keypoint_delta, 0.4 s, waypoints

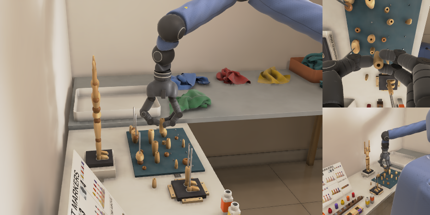R 8 567 1186, -1 100 0, 99 1 10, 8, tips 0 -16 158, 15 14 160, -15 14 160. Camera 709, 1 39 92, 100 -2 0

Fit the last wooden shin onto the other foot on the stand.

R557445371509500503495500495t500503499i500497499m500497499
